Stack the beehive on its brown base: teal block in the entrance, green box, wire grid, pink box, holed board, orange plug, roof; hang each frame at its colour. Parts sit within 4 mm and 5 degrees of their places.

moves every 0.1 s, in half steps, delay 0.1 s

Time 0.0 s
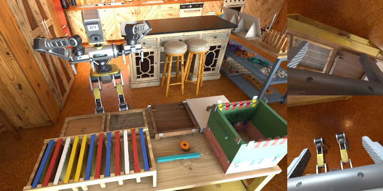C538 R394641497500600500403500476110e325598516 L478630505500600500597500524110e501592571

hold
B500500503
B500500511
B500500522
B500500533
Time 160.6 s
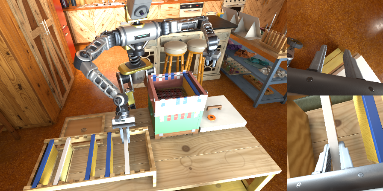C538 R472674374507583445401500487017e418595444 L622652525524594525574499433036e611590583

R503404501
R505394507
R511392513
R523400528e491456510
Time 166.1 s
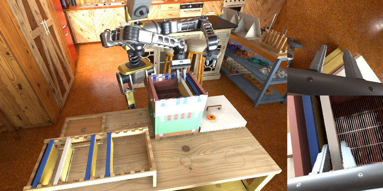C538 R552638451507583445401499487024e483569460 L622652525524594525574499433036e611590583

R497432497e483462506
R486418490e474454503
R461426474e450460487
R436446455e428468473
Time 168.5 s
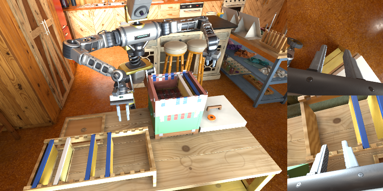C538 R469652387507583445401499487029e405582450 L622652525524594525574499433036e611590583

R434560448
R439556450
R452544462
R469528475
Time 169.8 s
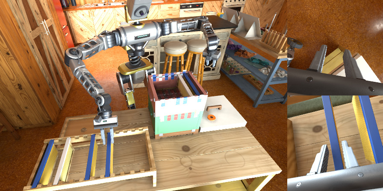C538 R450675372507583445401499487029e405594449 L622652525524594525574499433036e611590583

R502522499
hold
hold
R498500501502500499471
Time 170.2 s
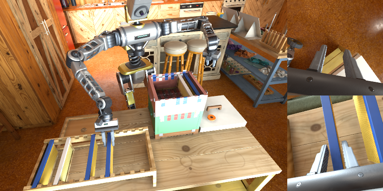C538 R451678372507583445401499487029e406595449 L622652525524594525574499433036e611590583

hold
R500498500
hold
R500496500
R500480500
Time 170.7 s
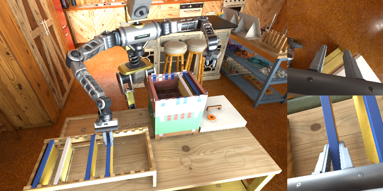C538 R450677372507584446401500487018e406595449 L622652525524594525574499433036e611590583

R500456500
R500428500
R502406499e478460515
R506396504e480460514
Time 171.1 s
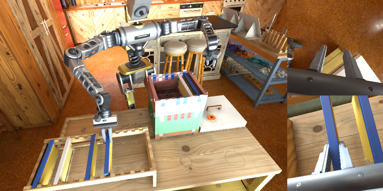C538 R450669372507584446401500487018e403592450 L622652525524594525574499433036e611590583

R512398510e480464516
R528408524e489470511
R546416538e498472505
R556426547e501472504
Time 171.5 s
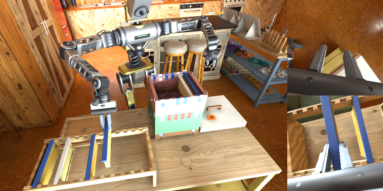C538 R453647375507584446401500487018e399584453 L622652525524594525574499433036e611590583

R563434554e510472498
R568440556e518470496
R570444557
R569446560
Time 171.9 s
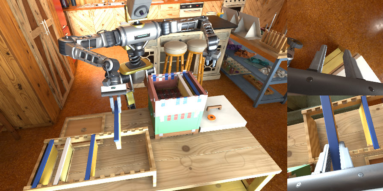C538 R467632386507584446401500487018e401577453 L622652525524594525574499433036e611590583

R570448562
R572452561e543462490
R574454560
R576456561
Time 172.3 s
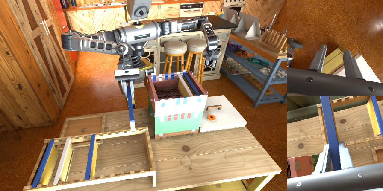C538 R482621400507584446401500487018e409570451 L622652525524594525574499433036e611590583

R577460563
R577466563e564464495
R577470563e570462499
R579476564e577468499
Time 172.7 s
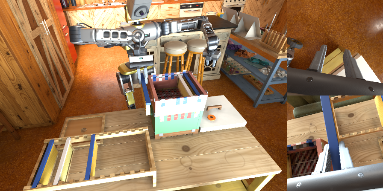C538 R498612414507584446401500487018e422563449 L622652525524594525574499433036e611590583

R582484566e582474502
R584492565e586478507
R584496565e588482512
R583500567e589488516
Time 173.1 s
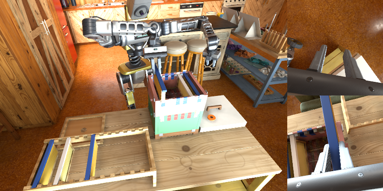C538 R516608428507584446401499487018e440557450 L622652525524594525574499433036e611590583

R582504566e591492520
R581508564e588496525
R575510559
R559510549
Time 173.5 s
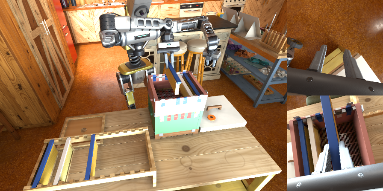C538 R533609443507584446401499487018e460555455 L622652525524594525574499433036e611590583

R540506532
R518504515
hold
hold
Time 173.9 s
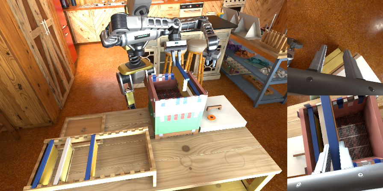C538 R543611451507584446401500487018e470556459 L622652525524594525574499433036e611590583

hold
hold
hold
R501512497497500499500
R500528496
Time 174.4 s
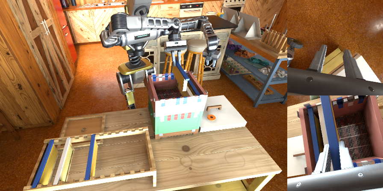C538 R543611450507584446401500487018e470556459 L622652525524594525574499433036e611590583

R501548497
R501562497
R500570500e515526494
R500570500e516524496
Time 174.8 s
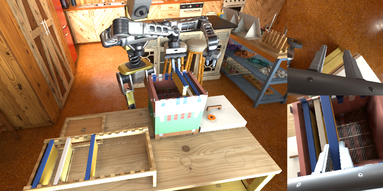C538 R543623450507583445401500487018e472560457 L622652525524594525574499433036e611590583

R500554500
R498534501
R498516501
hold
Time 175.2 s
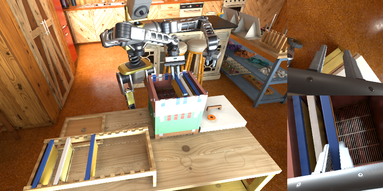C538 R543633450507583445401500487018e474565456 L622652525524594525574499433036e611590583

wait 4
R500498500
hold
R500498500
hold
hold
R500504500496502501500
